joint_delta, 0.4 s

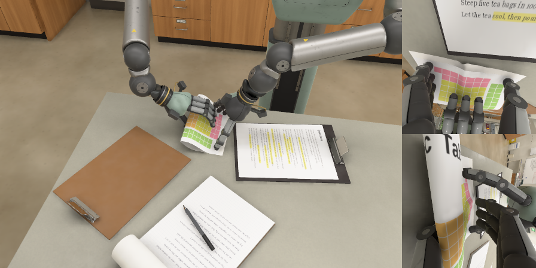R joints 79 71 -101 91 -50 48 24, 474 -294 34, -5 81 -59, -3 58 81, 29, tips 0 -26 144, 23 21 147, 0 21 147, -23 21 147. L joints 86 -7 -101 76 -50 3 0, 472 -256 21, -2 -47 -88, 99 9 -8, 126, tips 0 77 144, 23 -75 147, 0 -74 147, -23 -74 147. Torso joints 779. Camera 1222 -184 781, -68 -12 -73, -17 99 0

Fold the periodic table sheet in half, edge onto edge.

R503500500499495502497501t500500501i500500500m500500500r500500500 L495498499490499511498492t500496501i500501500r500500500
